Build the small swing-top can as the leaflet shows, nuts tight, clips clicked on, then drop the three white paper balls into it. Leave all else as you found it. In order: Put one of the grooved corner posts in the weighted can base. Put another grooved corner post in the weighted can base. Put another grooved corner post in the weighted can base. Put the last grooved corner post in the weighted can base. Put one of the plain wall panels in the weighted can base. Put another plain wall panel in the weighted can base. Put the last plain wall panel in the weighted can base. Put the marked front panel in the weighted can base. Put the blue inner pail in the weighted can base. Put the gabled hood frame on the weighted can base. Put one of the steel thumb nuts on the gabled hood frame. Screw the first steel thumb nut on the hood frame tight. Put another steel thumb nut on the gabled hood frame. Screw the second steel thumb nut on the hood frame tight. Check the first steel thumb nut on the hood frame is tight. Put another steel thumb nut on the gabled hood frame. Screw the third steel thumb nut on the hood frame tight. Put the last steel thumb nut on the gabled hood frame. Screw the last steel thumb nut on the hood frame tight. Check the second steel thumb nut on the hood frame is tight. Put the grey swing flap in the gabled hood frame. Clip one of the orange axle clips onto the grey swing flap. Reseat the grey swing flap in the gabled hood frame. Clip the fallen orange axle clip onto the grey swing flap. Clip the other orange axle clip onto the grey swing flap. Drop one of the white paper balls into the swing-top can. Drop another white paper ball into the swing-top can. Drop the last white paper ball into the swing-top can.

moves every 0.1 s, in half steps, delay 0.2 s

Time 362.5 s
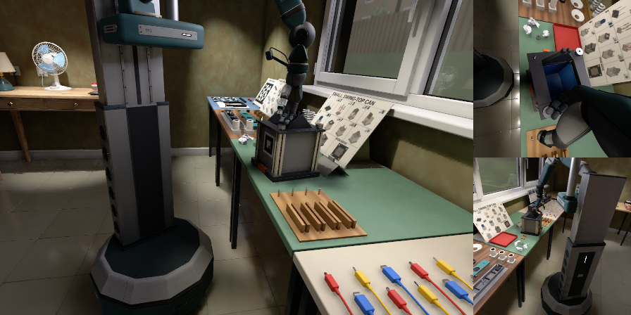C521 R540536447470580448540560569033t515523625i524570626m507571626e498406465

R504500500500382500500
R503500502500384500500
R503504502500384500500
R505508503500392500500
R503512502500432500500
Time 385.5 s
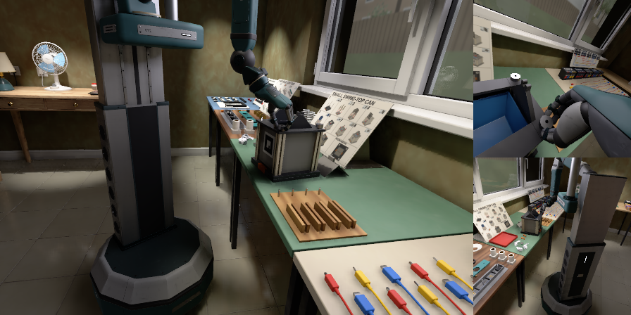C521 R540545449521595523574500432016t512529624i524562625m506558623e497408458

Rt502504499i500498499
Rt500499500i500501500m500502500
Rt500497500i501503500m500504500
Rt500496500i500506500m500506501
Rt503495500i500507500m501510502
Rt504496500
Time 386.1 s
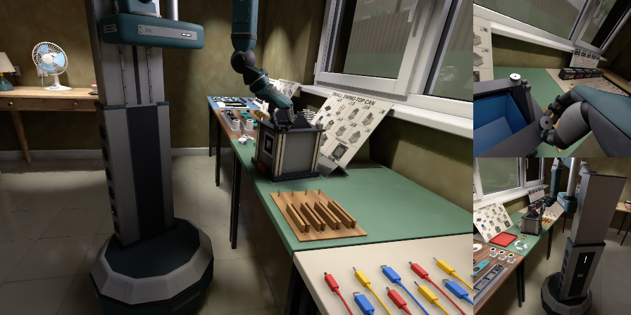C521 R541545449521595523574500432020t511526624i524563625m506560622e497408458

Rt505497501m500507502
R500500500497496501500t503499500m500503501
R501498503481474510500t501501500i500501500
R503498506463450516500t500502500
R505498507455438518500t499502500
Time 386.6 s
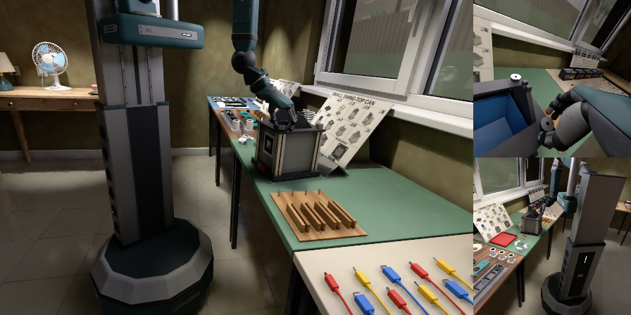C521 R541545449521595522574499433034t516521624i524570625m506570625e497409458

R505498507452434519500
R504500509453434517500
R501502510458438517500t500504500i500495500m500496500
R500500507473462510500i500491500
R499500502491486504500t500504500i500496500m500495500
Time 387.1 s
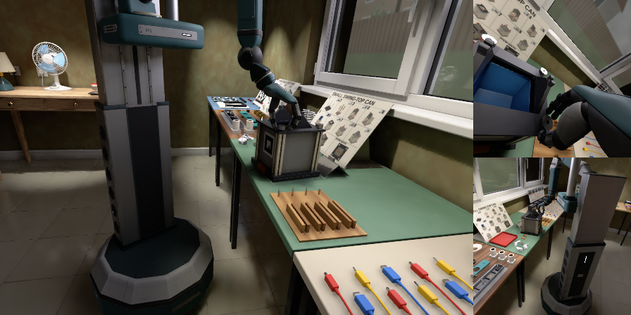C521 R541545450503600492597496478033t515523624i524571625m506570625e497406461

R500502500t500499500i500496500m500495500
Ri500497500m500496500
Rt500509498i499497499m500498499
Rt502523493i499491497m499493496
R498502499t504536486i498485494m499487493
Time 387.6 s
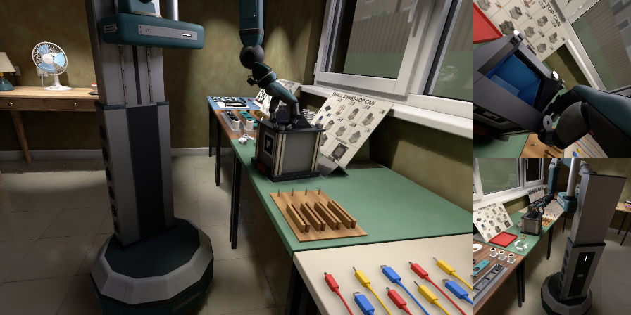C521 R542544450500597476600500502025t515524624i524564625m506564625e497406463

R501500498503504499500t505537484i498483493m499486493
R502500497516522500500i497482493
R501500494529540498500t507535485i496481493m500489495
R501500494534550494500t509532487i496482494m500491497
R501498494536552491500t510528489i497483494m500493498
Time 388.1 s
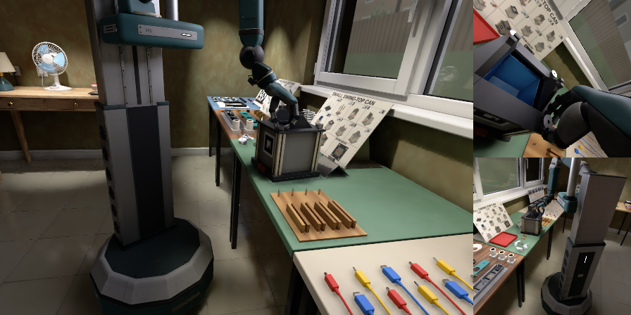C521 R541545450500598479600500499015t512530623i524562624m505558622e497406462

R501500494535552488500t510524492i498487496m500495499
R500502496532552484500t510519494i498489497m501498500
R499502497533552480500t510515496i498491497m501500501
R499504497531548479500t510512497i498492497m501501501
R503504499520530486500t510509498i498493498m501502502
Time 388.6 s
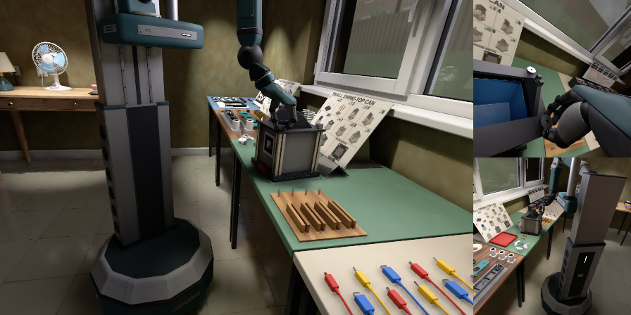C521 R541545449505599510589500454014t510531623i524562625m505557622e496406459

Rt510508498m500503501
Rt510510498i498491497m500502501
Rt510513497i498489496m500501500
R506500501t507510498i499492497m500499500
Rt503504499i500498499m501500500
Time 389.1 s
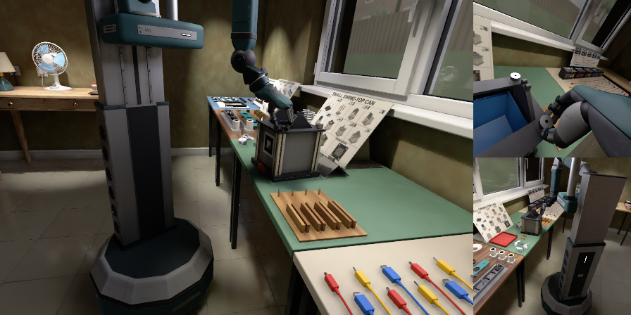C521 R540545449520595523574501432017t512529623i524563626m506559623e496408458

Rt500499500i500502500m500501500
Rt500497500i500504501m500504501
Rt500495500i500506501m500506501
Rt503494500i500507500m500510501
Rt504495500m500509501
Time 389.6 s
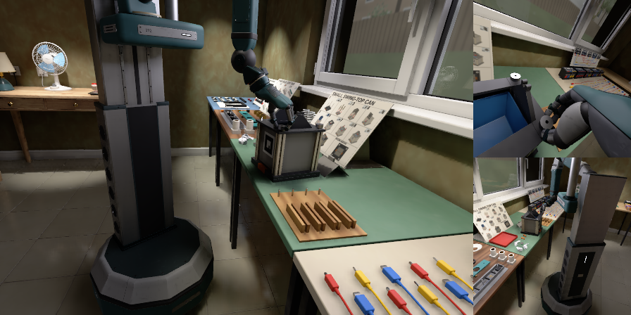C521 R541545449520595523574501432019t511528624i524564625m506559623e496408458

Rt504497501i500502500
R500500500497496501500t502501501
R503500502480474507500
R504498505462450513500t500502500
R505498507455438518500
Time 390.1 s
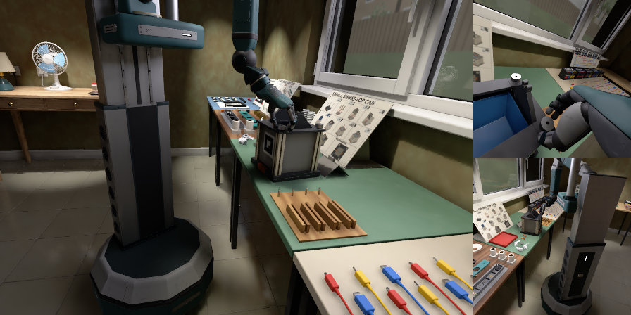C521 R541545449520595523574500433035t515521624i524571626m506571625e497408458

R505500507454434520500
R504500509452434519500
R502502508456438516500t500505500i500493500m500495501
R501500505473460510500m500491501
R498502503t500502500m500496500
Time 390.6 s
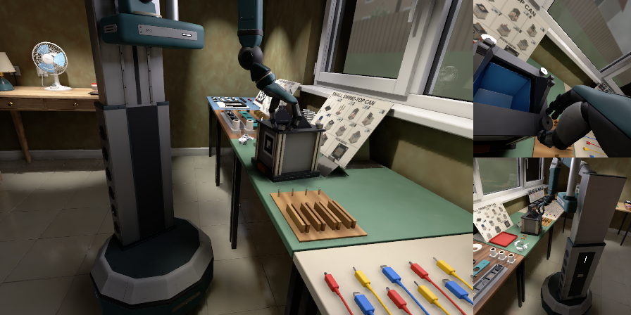C521 R541545450502600493597496478033t515523624i524571626m506571625e497406461

Rt500499500i500495500m500495500
Rt501510498i500494498m500498498
Rt502523493i499489496m500491496
Rt504535486i498484493m500487493
Rt504533487
